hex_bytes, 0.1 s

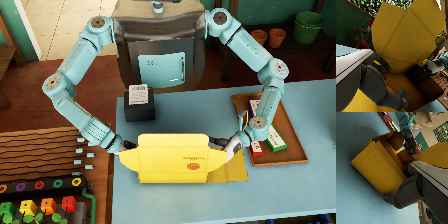R -130 911 586, 10 98 -18, 99 -10 -1, 10, tips 15 37 123, 21 62 125, 5 63 124. L 82 872 623, -96 24 17, 17 0 98, 36, tips 23 -12 114, 17 -82 115, 6 -43 73. Base. Camera 1796, -3 73 68, 100 4 0

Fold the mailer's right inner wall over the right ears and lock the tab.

7FD80880A8337267FDFE97FF7E480E7FF81880C7F380A80C8008008008008008009D0800800800800800800800800800800800800
